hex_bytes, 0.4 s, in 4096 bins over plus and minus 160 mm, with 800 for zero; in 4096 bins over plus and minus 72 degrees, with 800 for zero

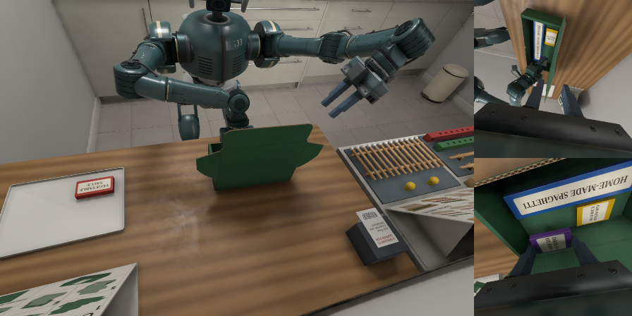R 64 615 485, 9 93 -36, 98 -1 21, 68. L 282 358 482, -53 84 -10, 22 2 -98, 35. Base. Camera 712, 8 77 63, 99 -10 0

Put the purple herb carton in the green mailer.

922839B17800800800763800800800800800800AF7800800800
